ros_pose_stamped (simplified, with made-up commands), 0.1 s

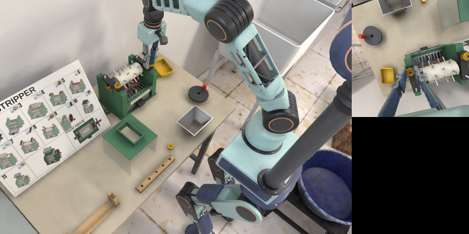R 561 23 949, 0 0 -100, 2 100 0, 25. Base. Camera -7 683 1749, 31 -52 -80, -75 -64 13
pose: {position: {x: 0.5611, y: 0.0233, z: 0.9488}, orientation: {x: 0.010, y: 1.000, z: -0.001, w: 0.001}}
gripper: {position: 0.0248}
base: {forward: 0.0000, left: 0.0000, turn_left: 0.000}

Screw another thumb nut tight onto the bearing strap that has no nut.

pose: {position: {x: 0.5621, y: 0.0235, z: 0.9473}, orientation: {x: -0.140, y: 0.990, z: -0.001, w: 0.001}}
gripper: {position: 0.0350}
